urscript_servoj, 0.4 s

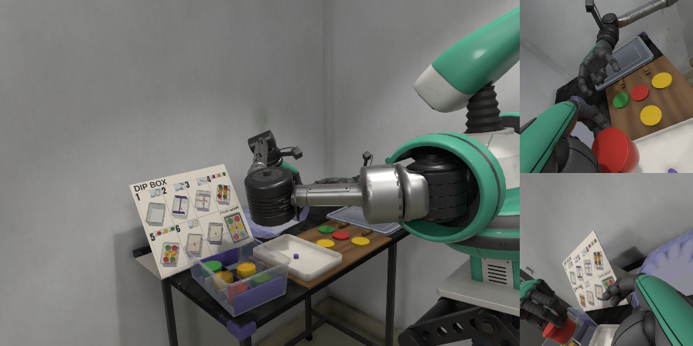R joints 29 27 -12 92 102 -54 20, 560 -85 964, -17 98 -11, 99 17 0, 74, tips 15 2 125, 24 91 126, 6 91 125, -10 40 66, -21 39 59. L joints 92 42 -76 87 106 -69 -36, 551 86 984, 0 -1 -100, -21 98 -1, 53, tips 15 -14 124, 24 -82 125, 6 -81 125, -10 -43 56, -22 -41 51. Torso joints 225. Base. Camera -221 845 1341, 74 -62 -24, -65 -76 -5
servoj([0.5007, 0.4719, -0.2130, 1.6032, 1.7814, -0.9407, 0.3529]) # right
rq_move(58) # right
set_thumb([0.015, 0.002, 0.125]) # right
set_index([0.024, 0.091, 0.126]) # right
set_middle([0.006, 0.091, 0.125]) # right
set_ring([-0.010, 0.040, 0.066]) # right
set_little([-0.021, 0.039, 0.059]) # right
servoj([1.6139, 0.7309, -1.3215, 1.5109, 1.8536, -1.2035, -0.6330]) # left
rq_move(115) # left
set_thumb([0.015, -0.014, 0.124]) # left
set_index([0.024, -0.082, 0.125]) # left
set_middle([0.006, -0.081, 0.125]) # left
set_ring([-0.010, -0.043, 0.056]) # left
set_little([-0.022, -0.041, 0.051]) # left
set_torso([0.225])
set_base([0.000, 0.000, 0.0000])

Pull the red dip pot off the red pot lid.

servoj([0.5249, 0.3116, -0.2916, 1.5443, 1.7473, -0.8435, 0.3284]) # right
set_index([0.023, 0.091, 0.126]) # right
set_little([-0.021, 0.039, 0.060]) # right
servoj([1.6139, 0.7314, -1.3212, 1.5114, 1.8544, -1.2035, -0.6325]) # left
rq_move(155) # left
set_thumb([0.016, -0.034, 0.121]) # left
set_index([0.023, -0.071, 0.125]) # left
set_middle([0.006, -0.071, 0.123]) # left
set_little([-0.021, -0.041, 0.052]) # left
